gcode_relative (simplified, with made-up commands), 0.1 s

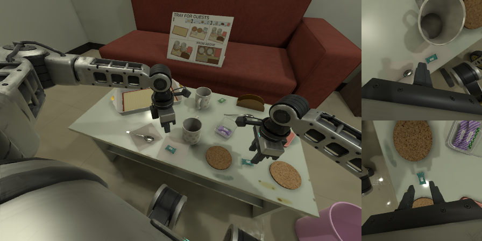R 435 -75 66, 0 -1 -100, 96 29 -1, 38. L 375 239 86, -4 -5 -100, -71 -70 6, 0. Base. Head 28 48. Camera 109 37 501, 59 32 -74, 47 -88 0

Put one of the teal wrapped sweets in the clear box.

T1 G91 G1 X0.0 Y-0.1 Z-14.2 A0.2 B0.1 C-0.2 S38.2
